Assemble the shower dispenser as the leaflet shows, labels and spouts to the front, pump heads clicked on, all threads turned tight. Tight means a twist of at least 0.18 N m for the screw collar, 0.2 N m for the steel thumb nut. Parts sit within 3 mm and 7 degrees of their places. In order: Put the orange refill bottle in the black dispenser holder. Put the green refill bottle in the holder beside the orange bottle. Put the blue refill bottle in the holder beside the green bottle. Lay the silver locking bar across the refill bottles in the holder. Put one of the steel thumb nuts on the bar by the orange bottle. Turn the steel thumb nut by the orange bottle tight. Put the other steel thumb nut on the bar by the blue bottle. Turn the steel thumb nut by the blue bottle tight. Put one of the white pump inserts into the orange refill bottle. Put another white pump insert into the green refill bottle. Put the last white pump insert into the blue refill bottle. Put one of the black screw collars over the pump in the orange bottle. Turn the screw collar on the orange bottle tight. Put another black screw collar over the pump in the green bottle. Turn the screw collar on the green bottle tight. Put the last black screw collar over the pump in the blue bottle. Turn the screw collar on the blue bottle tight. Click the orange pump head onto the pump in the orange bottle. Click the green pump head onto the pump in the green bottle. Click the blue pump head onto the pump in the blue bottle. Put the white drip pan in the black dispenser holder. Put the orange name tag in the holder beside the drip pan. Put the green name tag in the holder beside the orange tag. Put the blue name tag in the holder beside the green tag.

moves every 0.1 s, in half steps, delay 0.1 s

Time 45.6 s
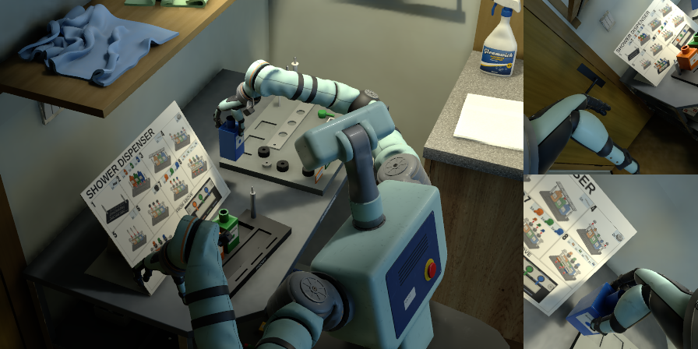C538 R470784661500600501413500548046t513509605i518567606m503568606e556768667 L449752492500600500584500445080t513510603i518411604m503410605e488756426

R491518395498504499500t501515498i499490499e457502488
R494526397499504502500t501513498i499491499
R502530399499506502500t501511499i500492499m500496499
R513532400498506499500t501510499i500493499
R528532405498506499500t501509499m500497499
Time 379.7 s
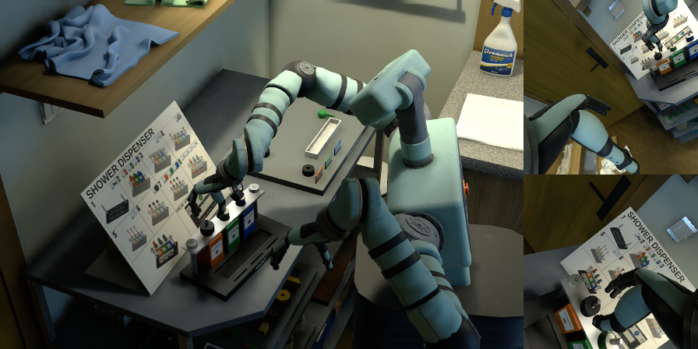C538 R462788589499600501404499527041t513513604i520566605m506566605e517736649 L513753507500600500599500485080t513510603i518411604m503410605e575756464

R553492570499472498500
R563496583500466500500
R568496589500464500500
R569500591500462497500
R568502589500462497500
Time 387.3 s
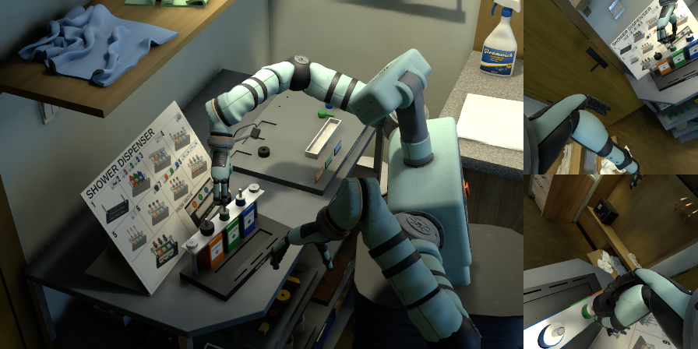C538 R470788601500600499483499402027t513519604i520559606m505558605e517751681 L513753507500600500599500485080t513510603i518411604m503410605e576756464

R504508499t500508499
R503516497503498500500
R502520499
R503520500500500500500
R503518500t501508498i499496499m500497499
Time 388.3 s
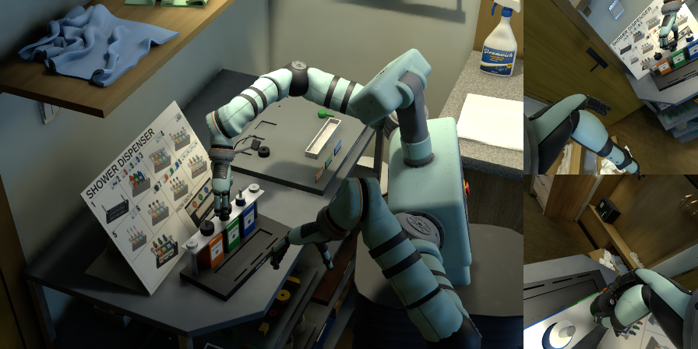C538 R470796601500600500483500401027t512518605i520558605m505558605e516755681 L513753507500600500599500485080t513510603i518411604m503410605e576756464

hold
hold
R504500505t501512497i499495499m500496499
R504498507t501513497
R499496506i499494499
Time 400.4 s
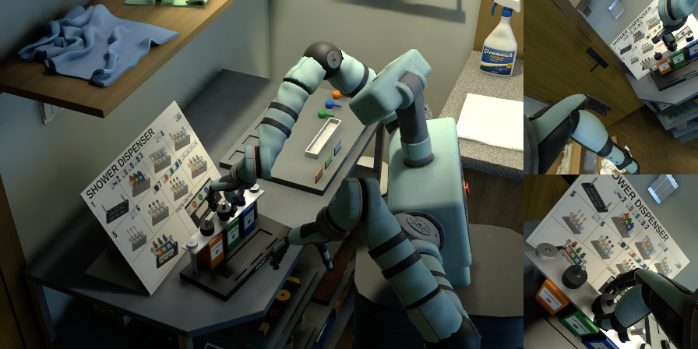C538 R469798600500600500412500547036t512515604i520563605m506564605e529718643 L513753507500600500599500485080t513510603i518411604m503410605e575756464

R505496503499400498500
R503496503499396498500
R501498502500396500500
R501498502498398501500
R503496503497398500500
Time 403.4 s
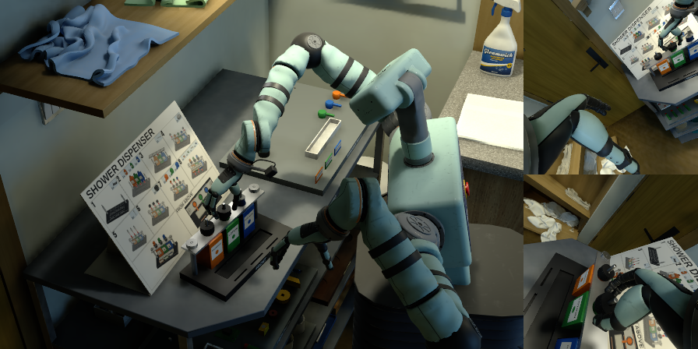C538 R470798600501600502422501438037t513514605i520564605m506564605e522734677 L513753507500600500599500485080t513510603i518411604m503410605e576756464

R503498503497396500500t500505500i500495500m500495500
R501498502497402500500
R501498502497432500500t500504499i499499500m500498499
R503498500497472500500t501510497i499497499m500496498
R503498500499530498500t501517495i499494498m500493497
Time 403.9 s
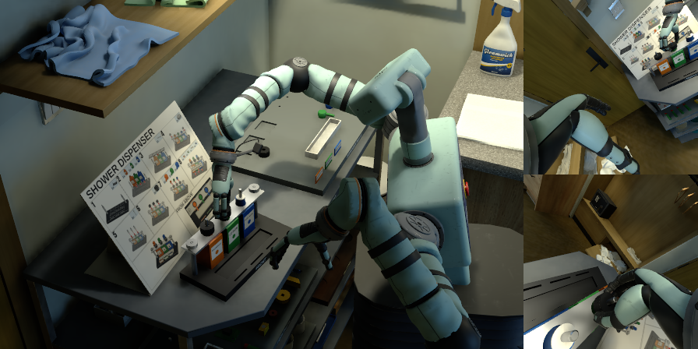C538 R470798600500600500479500402028t513519604i520560605m505560605e517753682 L512753507500600500599500485080t513510603i518411604m503410605e576756464

R503496500500578500500t500515496i499494499
R504496502500598500500t500515497i499493499m499491498
R504496502498602501500e529394453
R503496500500602503500t502514497i499494499
R501496502501602502500t502512497i500496499m500494498
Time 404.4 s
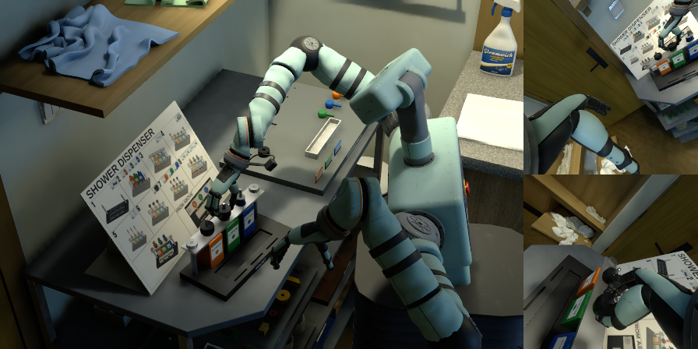C538 R470798600501600500417501444026t512521604i520559605m505560605e522735678 L513752507500600500599500485080t513510603i518411604m503410605e576756464

R500496503501604502500t502509498i500497500m500495499
R500496503501604502500t501505499i500498500m500497499
R501496502501604502500t500502500i500499500m500499500e519466375
R503496503501598502500t499500500i499500500m499500500
R504496502504568502500t499499500i499501500m500501500
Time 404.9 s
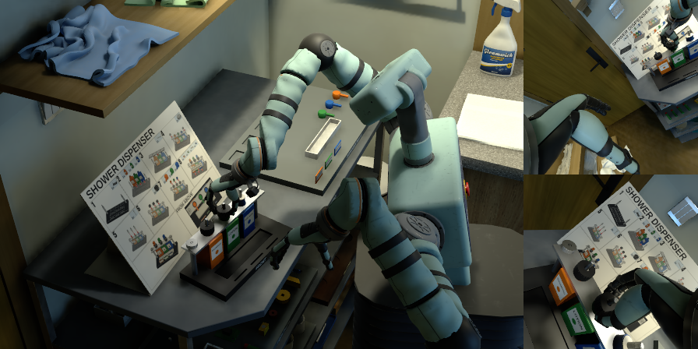C538 R469798600501600499407501537028t512519605i520560605m505561605e528719650 L513753507500600500599500485080t513510603i518411604m503410605e576756464

R504496502503534500500t500499500i499502500m500502500
R503498503501512502500t500498500i500503500m500502500
Rt501497500i500503500m500503500
R503496500500500500500m500501500
Rt500499500i500499500
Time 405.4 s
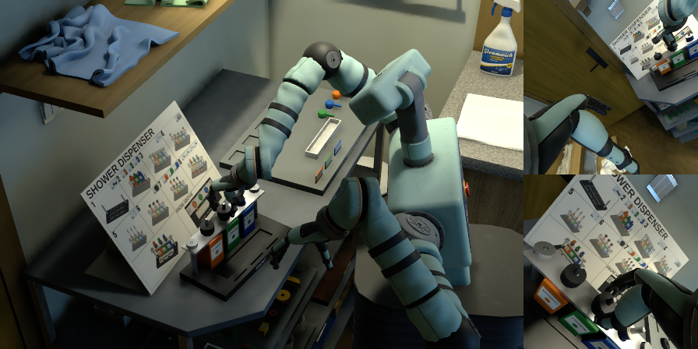C538 R469798601500600500419500558035t512516605i519563605m505564606e530718639 L513753507500600500599500485080t513510603i518411604m503410605e575756464

Rt500499500i500499500
Rt500499500i501500500
R503498503500494500500
R503496503500458500500
R501494502500418500500
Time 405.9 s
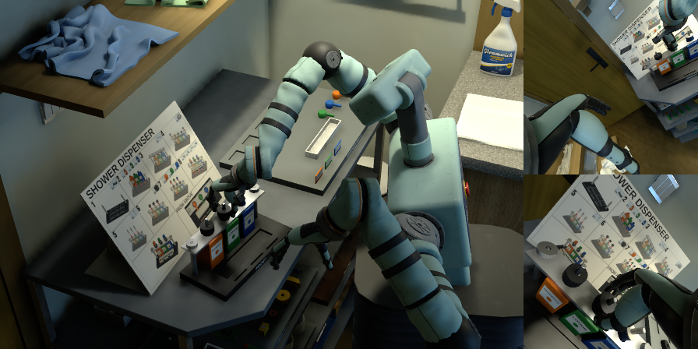C538 R469798600500600501412500547036t512515605i520563605m505564605e529718643 L513753507500600500599500485080t513510603i518411604m503410605e575756464

R501496502499400498500
R503498503499398498500
R503498503497396500500m501500500e481552609
R503496500497396500500
R503496500498398501500
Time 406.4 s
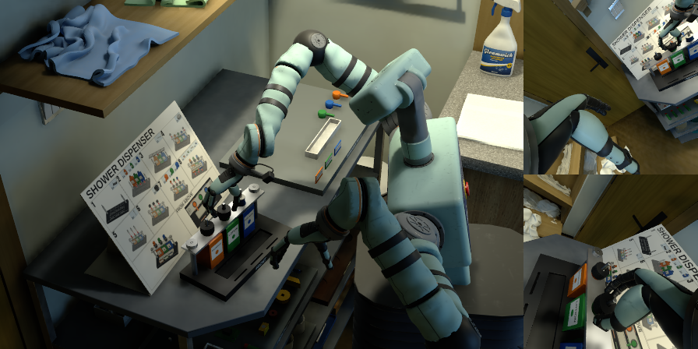C538 R470798600501600501411501454036t512515605i520564605m506564605e524729672 L513752507500600500599500485080t513510603i518411604m503410605e576756464

R503498503498398501500t501503500i500497500m500497500
R501498504499396498500t501504499m500498499
R501498504497402497500t501515497i499492499m499493498
R503498500496432498500t500501500i500499500m500499500
Rt500508499i499495499m500495499
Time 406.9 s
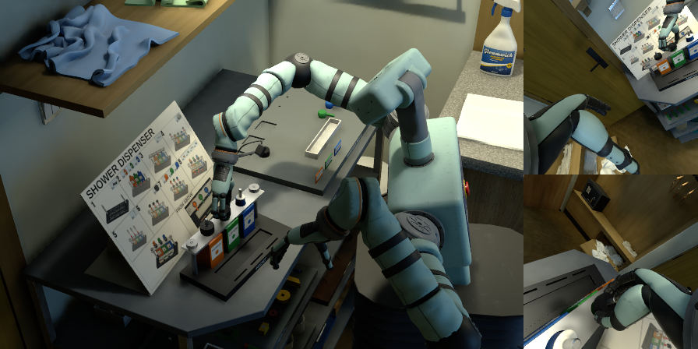C538 R469798600500600501477501403028t513520604i520560605m505561605e517752681 L512753507500600500599500485080t513510603i518411604m503410605e576756464

R503498500500530500500t501516496i499491498m500492498
R503498500500580500500t501519495m500492497
R504498502498600501500t501517495m500492498
R504498502498602501500t501514497i499494499m500493499e532392450
R501498502500604500500t501511498i499495499m499494499
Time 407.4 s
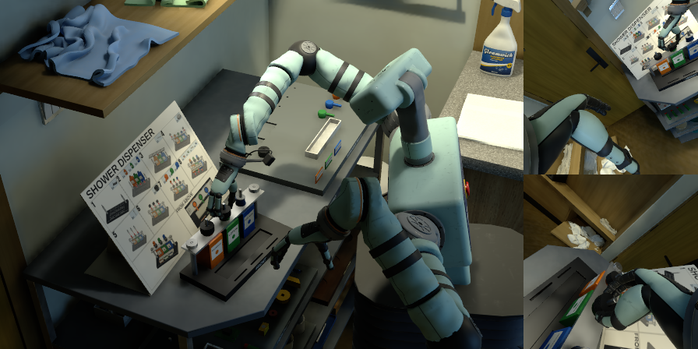C538 R470798600501600500422501437026t512520604i520558605m506560605e523733677 L513752507500600500599500485080t513510603i518411604m503410605e576756464

R501498502501606502500t502509498m499495498
R501498502501604502500t502507499i499497500m500496499
R500498503501604502500t501505499i500498499m500497499
R500498503503606500500t500502500i500499500m500499500e520470370
R503498503504600502500t499500500i500501500m500501500e513492383
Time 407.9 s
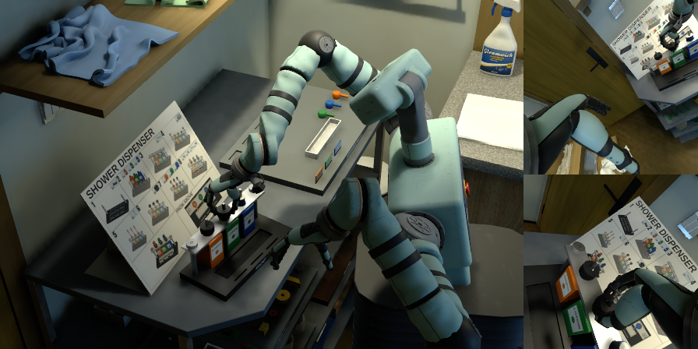C538 R469798600501600499405501531028t512519604i520559605m505560605e529717648 L513753507500600500599500485080t513510603i518411604m503410605e576756464

R506496501504568502500t500499500
Rt500499500i500502500m500502500e494514477
R503498503500470500500t500498500i500503500m500502500
R503498503500422500500t500497500i500503500m500503500
R504498502500400500500m500501500
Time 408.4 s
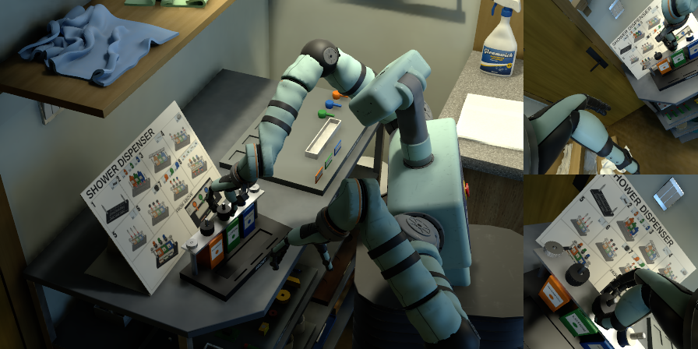C538 R469798600500600500406500533034t512517604i520562605m505564605e528719649 L513753507500600500599500485080t513510603i518411604m503410605e575756464

R504498502499394498500
R504498502499394498500t501499500i500501500
R501498502500394500500
R501498502500394500500
R501498502497394500500t501503500i500497500m500497500
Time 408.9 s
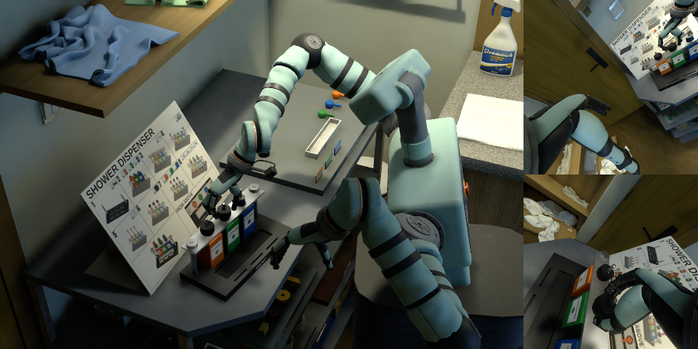C538 R470798600500600502421502439036t512515604i520564605m505564605e522735677 L513753507500600500599500485080t513510603i518411604m503410605e576756464

R501496502497394500500t501504500i500498500m500498500
R503496503497400500500t501515497i499492499m500493498
R504498502496430498500t500501500i500499500m500499500
R503498500t500509498i499495499m500495499
R503498500500530500500t501516496i499491498m500491498e508472501
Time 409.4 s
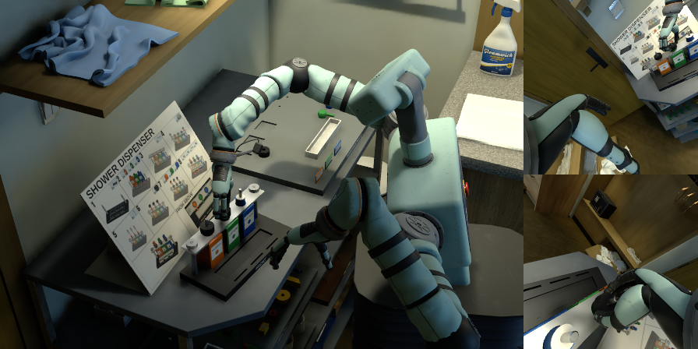C538 R469798600500600500479500402028t513519604i520560605m505561605e516754681 L512753507500600500599500485080t513510603i518411604m503410605e576756464

R503498500500580500500
R503498500498600501500
R503498500498604501500t501514497i499494499m499493498
R501498502500604500500t501511497i500496499m499494498
R501498502501604502500t501509498m500495499
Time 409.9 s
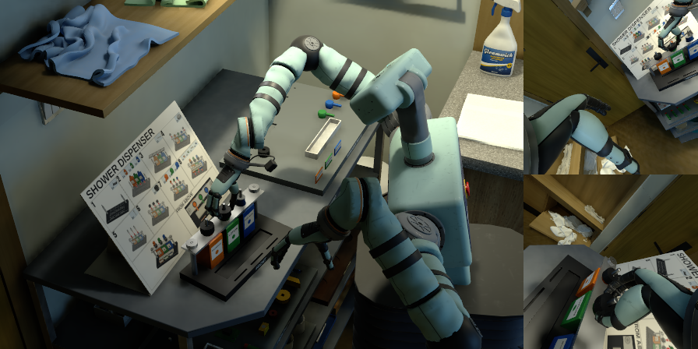C538 R470798600501600500411501454026t512520604i520559605m505560605e523730673 L513753507500600500599500485080t513510603i518411604m503410605e576756464

R501498502501604502500t501508499i500497500m500496499e518436389
R501498502501606502500t501505499i499498500m500497499
R503498503501606502500t500502500i500499500m500499500
R503498503503598500500t500500499i500501500m499500500
R501496502503568500500t500499500m500501500
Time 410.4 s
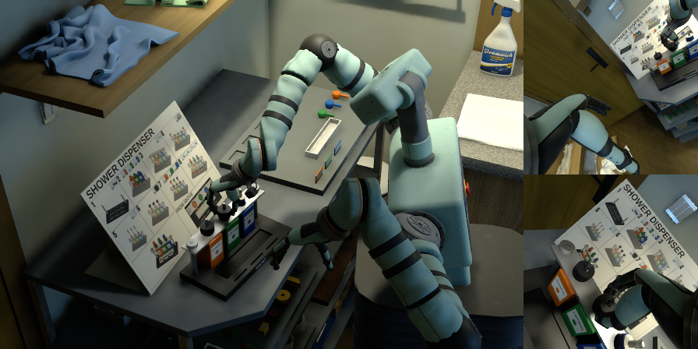C538 R469798600501600499412501548029t512518604i520559605m505560605e529718644 L513753507500600500599500485080t513510603i518411604m503410605e575756464

R503496500501536502500t500499500i500502500m500502500
R504498502501514502500t501498500i500503500m500503500
hold
Rm500501500
Rt500499500i500501500
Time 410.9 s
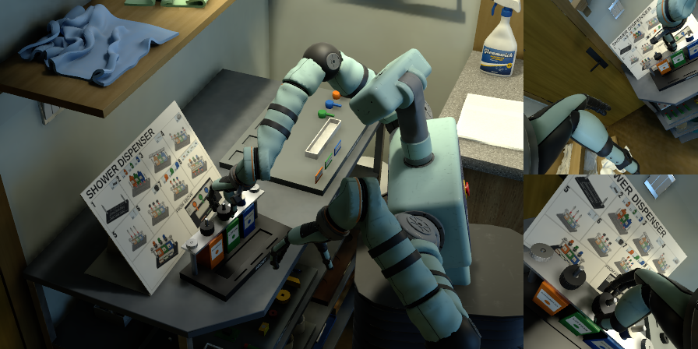C538 R469798600500600500421500562034t512516604i520562605m505564605e529718638 L513753507500600500599500485080t513510603i518411604m503410605e576756464

Rt500499500i500501500
hold
R503496503500492500500t500499500
R503498503500456500500
R503498503500418500500
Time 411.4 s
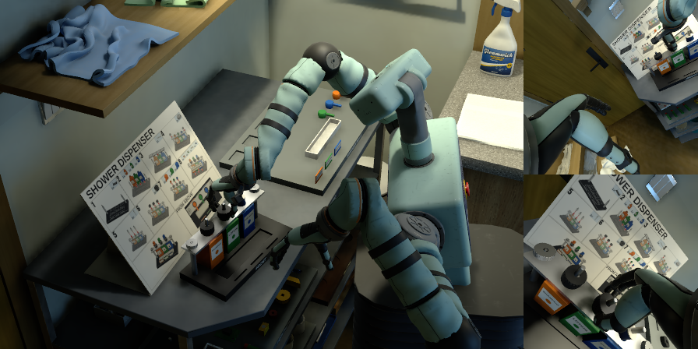C538 R469798600500600500413500549036t512515604i520563605m505564605e529718642 L513753507500600500599500485080t513510603i518411604m503410605e576756464

R503498503499400498500i500501500
R503498503499394498500m500501500e480536617
R503498503499394498500
R504498502499396498500
R504498502497396500500
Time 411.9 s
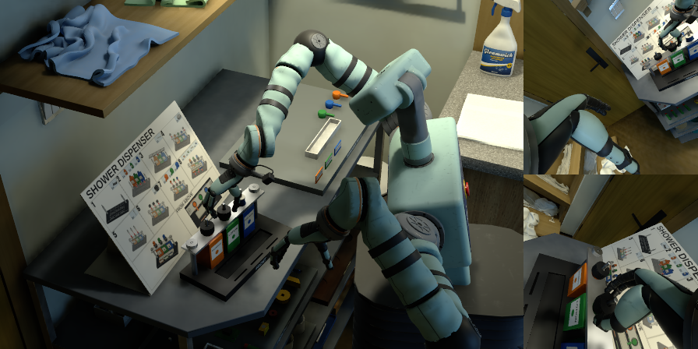C538 R470798600501600502410502455037t512515604i520564605m505564605e524729672 L513753507500600500599500485080t513510603i518411604m503410605e576756464

R503496503497396500500t500502500i500497500m500497500
R501496504497396500500t500504500i500495500m500495500
R501498504497400500500t500503500i499498500m500498500
R501498502497430500500t501514498i499494499m500494498
R503498500497470500500t502522494i499490497m500490496
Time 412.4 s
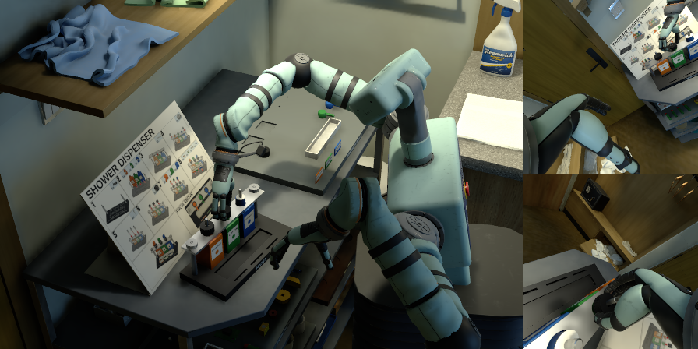C538 R469798600500600501477501403029t513519604i520561605m505561605e517752681 L512753507500600500599500485080t513510603i518411604m503410605e576756464

R503498500499524498500
R503498500500568500500t501518495i499490498m500491498e522438505
R504496502498584501500t502515496i499491498m500493498
R504496502498588501500t502514497i499492499
R503498500500588500500t502511498i499494499m499495499
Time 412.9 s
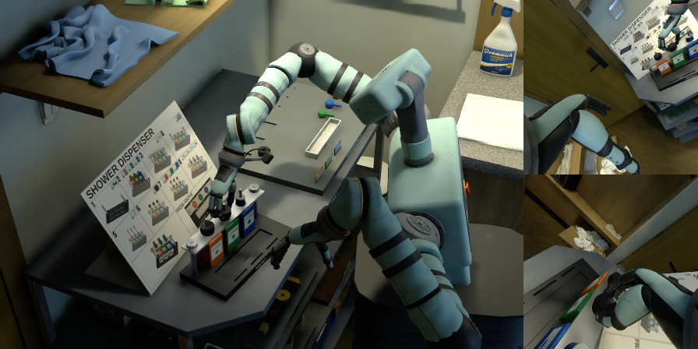C538 R470798600500600500429500429026t512520604i521559605m506560605e522736679 L513752507500600500599500485080t513510603i518411604m503410605e576756464

R500498500500588500500t502509498i499495499m499496499
R501498502501590502500t502507498i499497499m500497499e518432412
R501498502501590502500t502505499i499498499m500498499
R501496502501588502500t501502500i500499500m500499500
R501496502501584502500t499500500i501500500m500501500
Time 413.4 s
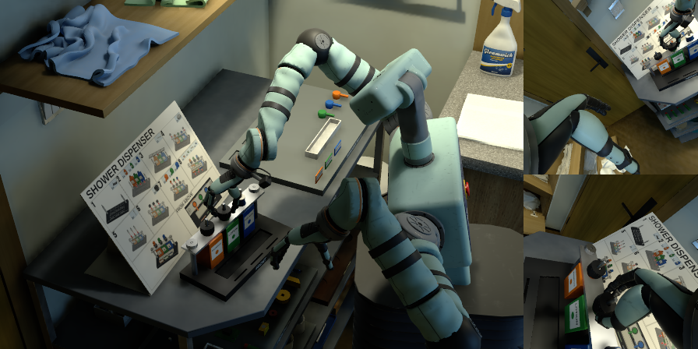C538 R469798600501600500400501505028t512519604i520560605m505560605e527720657 L513753507500600500599500485080t513510603i518411604m503410605e576756464

R501496502501560502500t500499500i500501500m500501500
R504496502501526502500t500499500i500502500m500502500
R503498503501476502500t501498500i500503500m500502500
R503498503503434500500t501497500i500503500m500503500e488516570
R503498503500416500500t500498500m500501500
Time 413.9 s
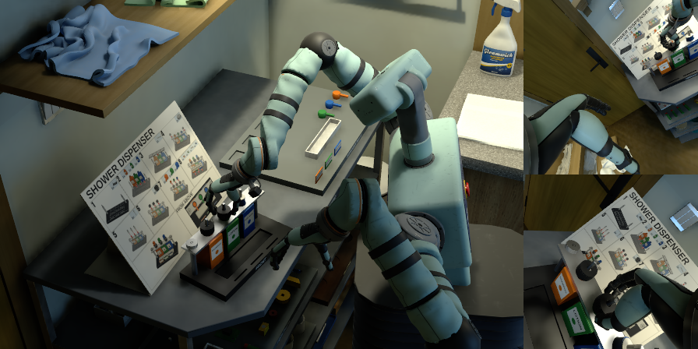C538 R469798600500600501400500508034t511516604i521563605m505563605e528719655 L513753507500600500599500485080t513510603i518411604m503410605e575756464

R503498503499410498500t500498500
R503498503500410500500t501499500
R503498500498410501500
R503496500497410500500m500501500
R501496504499412498500t501503500i500498500m500498500
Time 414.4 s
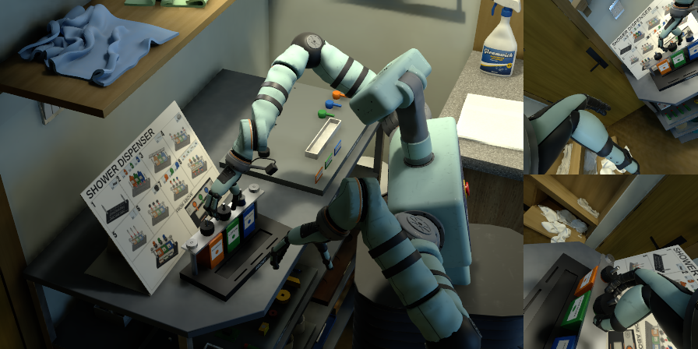C538 R470798600500600501428501431036t512515604i520564605m505564605e522735678 L513753507500600500599500485080t513510603i518411604m503410605e576756464

R501498504499412498500t500505500i500495500m500496500
R501498502497416500500
R503498500497438500500t501508499i499497500m500497500
Rt501517496i499493499m500493498
R503496500500526500500t501522493i499490497m500490496e508478504
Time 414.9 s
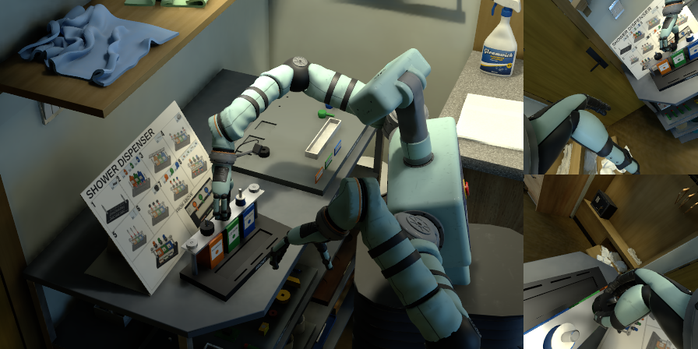C538 R470798600500600500479500402028t513520604i520560605m505561605e517752681 L512753507500600500599500485080t513510603i518411604m503410605e576756464

R501498502500568500500t501518495i499492498m500491497
R503496500498584501500t501516496e527414486
R503496500498588501500t501513497i499494499m499493498
R503496500500588500500t501511498i499495500m499494499
R501496502500588500500t501509498i499497499m500495499
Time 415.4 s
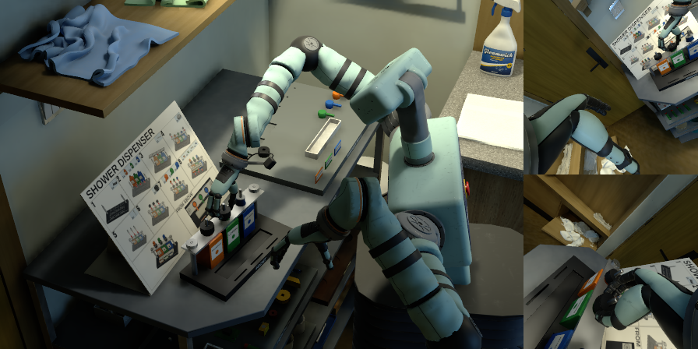C538 R470798600501600500424501436026t512520604i520559605m505560605e522735678 L513752507500600500599500485080t513510603i518411604m503410605e576756464

R501496502501588502500t501507498i499497499m500496499e522432410
R503498503501588502500t501504499i500498499m500497499
R503496503501590502500t500502500i500499500m500499500
R501496502501584502500t500500501i500500501m500501500
R503496500501558502500t500499500i500501500m500501500
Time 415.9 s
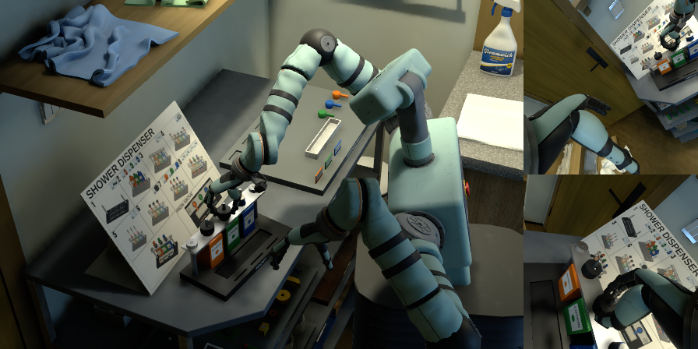C538 R469798600500600499402500521029t512518605i520560605m505561605e529717650 L513753507500600500599500485080t513510603i518411604m503410605e576756464

R504496502501532502500t500499500i500502500m500502500
R503498503503514500500t500498500i500503500m500502500
Rt500497500i500504500m500503500
Rm500501500
hold
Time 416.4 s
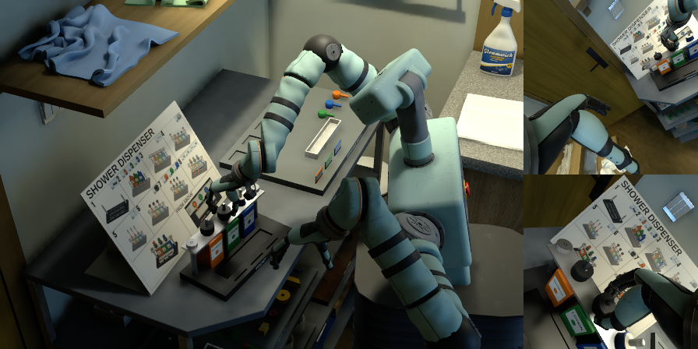C538 R469798600500600500406500535035t512516605i520563605m505564605e530716645 L513753507500600500599500485080t513510603i518411604m503410605e575756464

Rt501499500
hold
R504496502500494500500
R504498502500462500500
R501498502499428498500
R503498503499414498500
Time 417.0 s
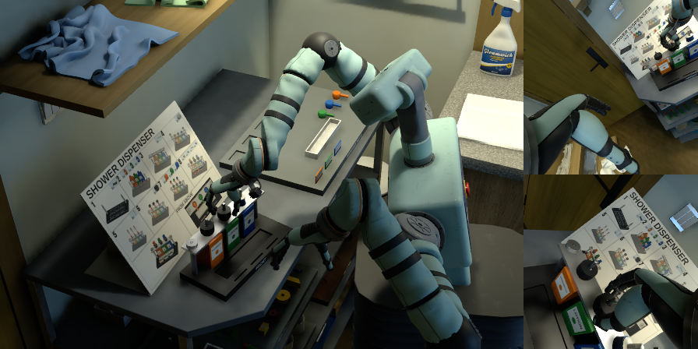C538 R470798600501600501400500508037t513515605i520564605m505564605e528718654 L513753507500600500599500485080t513510603i518411604m503410605e576756464

R502498506498412501500
R503498503498412501500
R503498500499412498500
R501498502499410498500
R503498503497410500500t500503500i500497500m500497500
